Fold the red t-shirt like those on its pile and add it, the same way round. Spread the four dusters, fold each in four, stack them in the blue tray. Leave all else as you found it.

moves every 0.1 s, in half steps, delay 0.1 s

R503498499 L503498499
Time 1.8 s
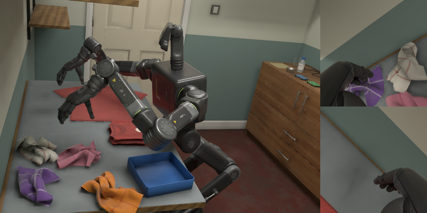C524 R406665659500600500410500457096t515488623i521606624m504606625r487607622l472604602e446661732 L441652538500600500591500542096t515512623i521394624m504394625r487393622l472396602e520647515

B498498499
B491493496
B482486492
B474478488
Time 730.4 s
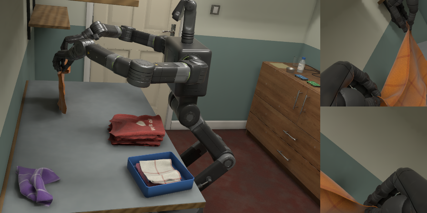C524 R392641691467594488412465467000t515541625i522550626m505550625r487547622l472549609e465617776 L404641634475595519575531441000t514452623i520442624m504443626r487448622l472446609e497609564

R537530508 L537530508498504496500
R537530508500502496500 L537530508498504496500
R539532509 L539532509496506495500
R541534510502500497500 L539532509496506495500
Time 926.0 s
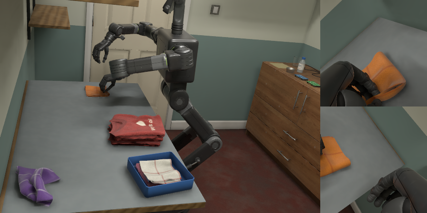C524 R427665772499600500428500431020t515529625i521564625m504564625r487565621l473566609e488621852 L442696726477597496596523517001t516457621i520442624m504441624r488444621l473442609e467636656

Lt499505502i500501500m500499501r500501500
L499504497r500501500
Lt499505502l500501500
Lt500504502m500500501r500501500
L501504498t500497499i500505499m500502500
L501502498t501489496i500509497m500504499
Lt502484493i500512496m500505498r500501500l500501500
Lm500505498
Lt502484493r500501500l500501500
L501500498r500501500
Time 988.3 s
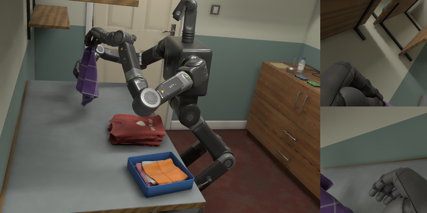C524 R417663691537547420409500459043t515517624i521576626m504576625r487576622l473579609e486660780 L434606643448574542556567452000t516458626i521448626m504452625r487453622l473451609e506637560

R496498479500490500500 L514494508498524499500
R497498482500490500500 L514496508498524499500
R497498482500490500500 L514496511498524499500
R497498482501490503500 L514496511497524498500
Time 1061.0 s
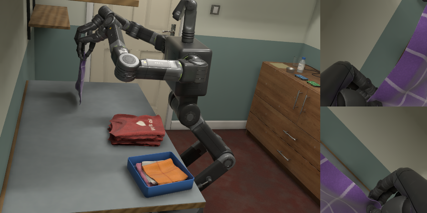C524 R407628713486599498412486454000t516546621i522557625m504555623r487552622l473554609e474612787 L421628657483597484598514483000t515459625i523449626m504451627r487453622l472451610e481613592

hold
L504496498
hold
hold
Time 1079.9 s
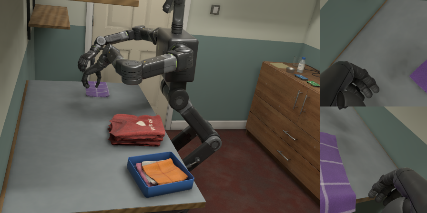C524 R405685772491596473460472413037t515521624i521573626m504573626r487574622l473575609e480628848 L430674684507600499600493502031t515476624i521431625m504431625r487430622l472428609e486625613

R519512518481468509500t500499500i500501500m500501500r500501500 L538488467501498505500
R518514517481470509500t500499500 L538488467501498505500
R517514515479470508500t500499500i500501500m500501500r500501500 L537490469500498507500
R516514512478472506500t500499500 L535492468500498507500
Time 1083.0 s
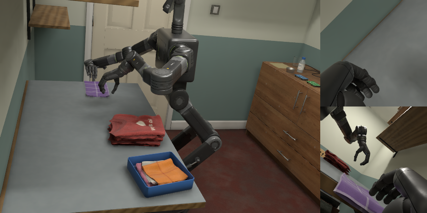C524 R417699775522557421515418445049t515515624i521579626m504579626r487579622l473582609e468662821 L454670661493600500600507507031t515476624i521431625m504431625r487430622l472428609e519624591

R507504488498502499500t500499500
R505504487498502499500m500499500
R504502489t500497500i500503500m500502500r500503500l500503500
R504500489
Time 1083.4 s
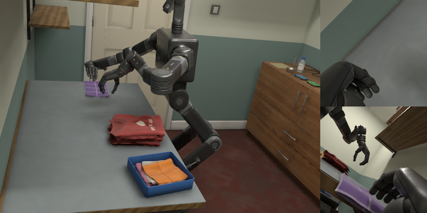C524 R418700773521556420514417446051t515514624i521580626m504580626r487581622l473583609e469663821 L454670661493600500600507507031t515476624i521431625m504431625r487430622l472428609e519624591

R504498489l500502500
R504498489
R505498487
R505500487t500498500i500502500m500503500r500502500l500502500
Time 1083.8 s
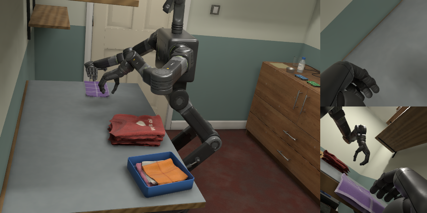C524 R418701770521556420514417446055t515512624i521582626m504582626r487583622l473585609e470663822 L454670661493600500600507507031t515476624i521431625m504431625r487430622l472428609e519624591

R503498488
R503498488t500498500l500501500
R504498489
R505498487
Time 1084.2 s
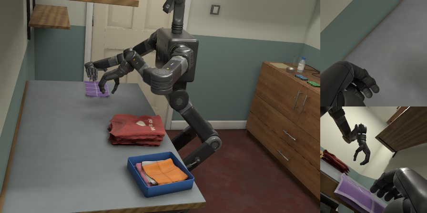C524 R419701768521556420514417446060t515510624i521584626m504585626r487585622l473587609e470664822 L454670661493600500600507507031t515476624i521431625m504431625r487430622l472428609e519624591

R504496489
R504496489
R504498489
R505498487e506510497
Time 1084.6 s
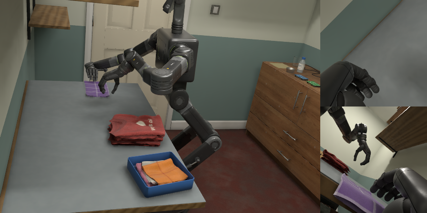C524 R420700765521556420514417446060t515510624i521584626m504585626r487585622l473587609e471665822 L454670661493600500600507507031t515476624i521431625m504431625r487430622l472428609e519624591

R504498486e506512494
R504496486e508510495
R503494490t500501500m500499500r500499500e505508499
R503490495t500503500i499499500r500498500l500498500
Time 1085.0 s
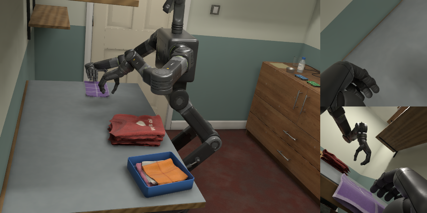C524 R420700763521556420514417446060t515510624i521584626m504585626r487585622l473587609e472666821 L454670661493600500600507507031t515476624i521431625m504431625r487430622l472428609e519624591

R502488501t500508500i499496500m500497500r500496500l500496500
R500488504t500503500i500496500m500496500
R499490509t500506500r500495500l500495500
R499490509t500499500r500499500l500499500
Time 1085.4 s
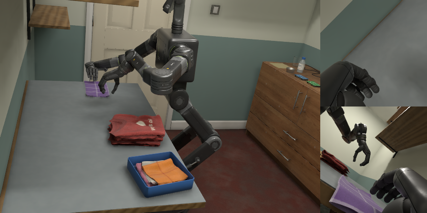C524 R420698763521556420514417446051t515515624i521581626m504581626r487581622l473583609e473666822 L454670661493600500600507507031t515476624i521431625m504431625r487430622l472428609e519624591

R499490509r500497500l500497500
R499490506t500504499i500497499m500497499r500495500l500495500
R499488506t500501500i500498500r500499500l500499500
R499488506t500504500i500498500r500496500l500497500
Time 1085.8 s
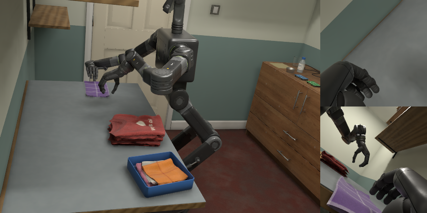C524 R420697765521556420514417446046t515517624i521578625m504578625r487576622l473578609e473665823 L454670661493600500600507507031t515476624i521431625m504431625r487430622l472428609e519624591

R499488506t500509499i500495500m500497500r500497500l500497500
R500486504t500502500i500496500r500499500l500499500
R502486501t500504500r500497500l499497500
R502488497t500499500i500499500m500499500r500499500l499499500
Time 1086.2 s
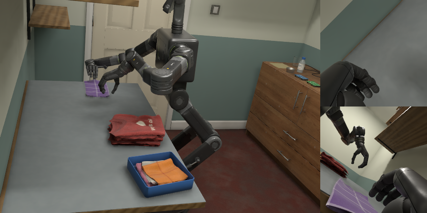C524 R419694766521556420514417446038t515522624i521574625m504575625r487574622l473576609e473664824 L454670661493600500600507507031t515476624i521431625m504431625r487430622l472428609e519624591

R503490495t500502500i500495500m500496500r500496500l500496500
R502492492m500496500
Rm500496500
Rt500504500m500499500r500496500l500496500
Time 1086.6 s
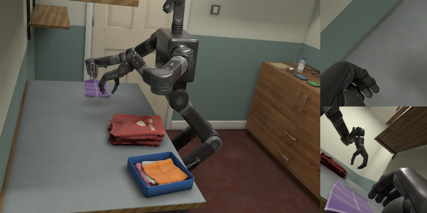C524 R420693765521556420514417446032t515523624i521570625m504571625r487570622l473572609e474664825 L454670661493600500600507507031t515476624i521431625m504431625r487430622l472428609e519624591

Rt500501500m500499500r501500500l499500500
Rt500504500i500497500r500496500l500496500
Rt500499500i500501500r500502500l500502500
Rt500501500i500498500m500498500r500498500l500499500
Rt500501500m500500501r500497500l500497500
Rt500507499i500495499m500499500
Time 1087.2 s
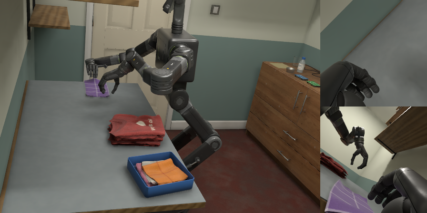C524 R420693765521556420514417446029t515525624i521568625m504570625r488568622l473571609e474664825 L454670661493600500600507507031t515476624i521431625m504431625r487430622l472428609e519624591

R501500498t500503500i500496500m500496500
R501502498t500503500i500496500m500495500r500496500l500496500
R502502501t500502501i500497501m500495500
R501504503i500496500m500495500r500495500l500495500
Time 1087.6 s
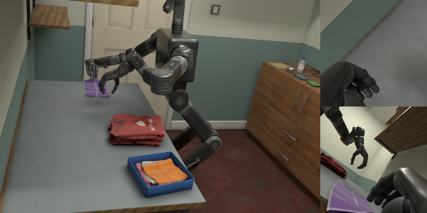C524 R420693765521556420514417446021t515529624i521564625m504567625r487564622l473566609e474665825 L454670661493600500600507507031t515476624i521431625m504431625r487430622l472428609e519624591

R501504503t500503500i500495500m500495500l500496500
R501504503t500505500i500494500m500495500r500495500l500494500
R501502503t500505500i500495500m500495500r500494500l500494500
R501502503t500505500i500495500m500495500r500494500l500494500
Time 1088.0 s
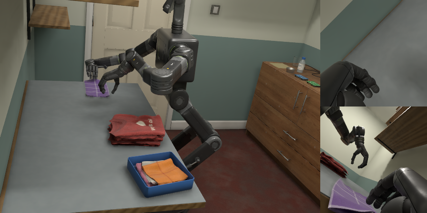C524 R419695766521556420514417446012t515533624i521559626m504561625r487559622l473561610e473665824 L454670661493600500600507507031t515476624i521431625m504431625r487430622l472428609e519624591

Rt500505500i500494500m500495500r500494500l500494500
Rt499505500i500494500m500495500r500494500l500494500
R500498500t499505500i500494499m500495500r500494500l500494500
Rt500507500i500493498m500495500
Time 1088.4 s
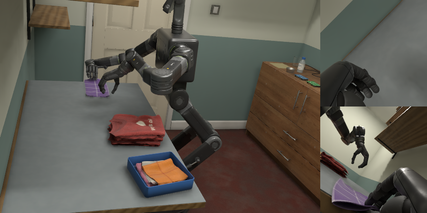C524 R419695766521556420514417446001t515538625i521553626m504554626r487550622l472552610e473665824 L454670661493600500600507507031t515476624i521431625m504431625r487430622l472428609e519624591

Rt500508499m500494500
Rt500506498i499495498m500498499
Rt501515495i498491497m501496498
Rt502523492i498487495m501494497
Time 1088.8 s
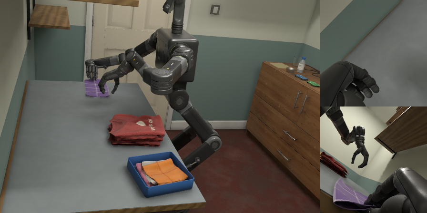C524 R419695766521556420514417446000t514539626i521552626m504551626r487547622l473549610e473665824 L454670661493600500600507507031t515476624i521431625m504431625r487430622l472428609e519624591

Rt503526490i498484494m501493497
Rm500493496
hold
hold
R501492498503498502500
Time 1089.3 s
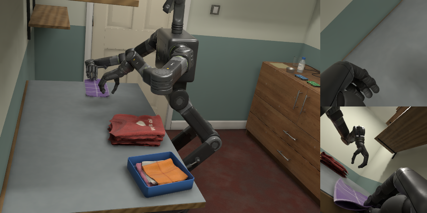C524 R419695766521556420514417446000t515539626i522551626m504551626r487547622l473549610e473665824 L454670661493600500600507507031t515476624i521431625m504431625r487430622l472428609e519624591

R501484498510498503500
R502478497513500505500
R505474496514500504500
R503474495516500505500
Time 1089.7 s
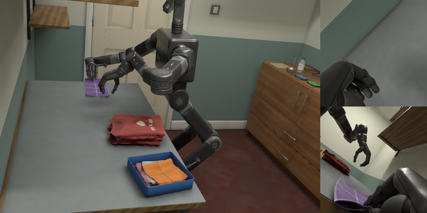C524 R419692766520562424516421441000t515539626i522551626m503550626r487547622l473549610e474662827 L454670661493600500600507507031t515476624i521431625m504431625r487430622l472428609e519624591

R503474495516500505500
R502474492518500506500
R503474490518500506500
R504474489518500506500
